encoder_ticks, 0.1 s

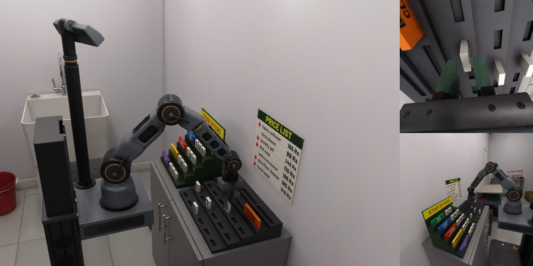R joints 15 35 103 1 42 -105, 506 -118 106, 0 1 -100, -100 1 0, 25. Torso joints 523. Base. Camera -90 -1188 978, 35 84 -42, 93 -37 4
2218,2450,3219,2054,2525,857,25,523,0,0,2048

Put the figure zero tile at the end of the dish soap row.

2218,2469,3219,2055,2505,856,25,523,0,0,2048
